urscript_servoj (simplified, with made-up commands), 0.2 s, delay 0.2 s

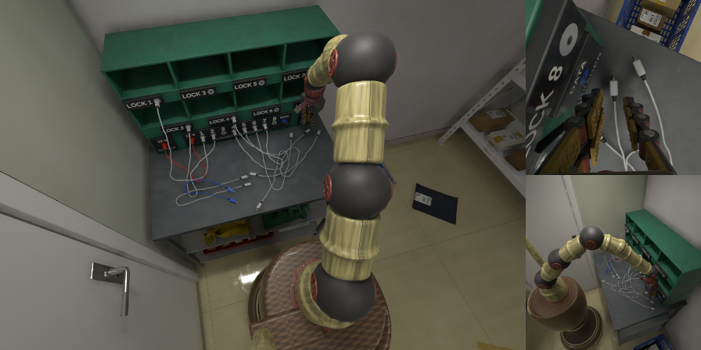R joints 17 43 4 89 -9 34 54, 711 -227 893, 15 -14 -98, -89 -45 -7, 25. Torso joints 221. Base. Camera 45 172 1696, 48 -13 -87, -26 -97 0
servoj([0.2887, 0.7506, 0.0732, 1.5512, -0.1605, 0.5859, 0.9416])
rq_move(207)
set_torso([0.221])
set_base([0.000, 0.000, 0.0000])

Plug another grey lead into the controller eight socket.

servoj([0.2862, 0.7640, 0.0815, 1.5473, -0.1657, 0.5688, 0.9494])
set_base([0.000, 0.000, 0.0001])
